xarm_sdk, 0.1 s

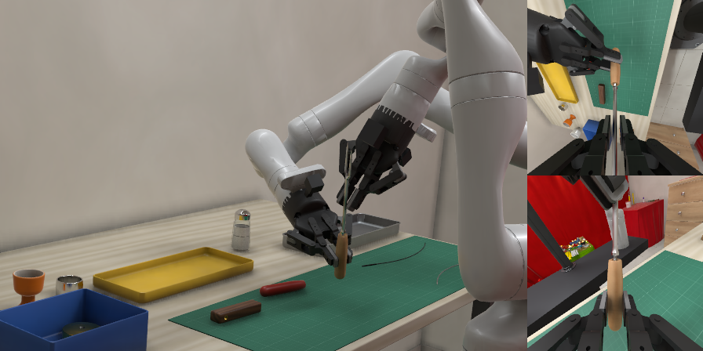R 419 21 97, -76 51 -40, 62 74 -25, 18. L 379 74 216, 33 31 -89, -94 20 -28, 13. Camera -153 1389 501, 46 -87 -18, -87 -48 7
right.set_servo_cartesian([418.8, 21.4, 97.5, -148.2, -62.2, 111.2])
right.set_gripper_position(183)
left.set_servo_cartesian([378.9, 74.3, 216.4, -162.5, 20.7, -95.6])
left.set_gripper_position(129)

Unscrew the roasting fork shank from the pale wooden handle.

right.set_servo_cartesian([419.0, 21.5, 97.6, -148.2, -62.2, 111.3])
right.set_gripper_position(0)
left.set_servo_cartesian([374.0, 75.5, 215.6, -155.4, 24.9, -107.4])
left.set_gripper_position(0)
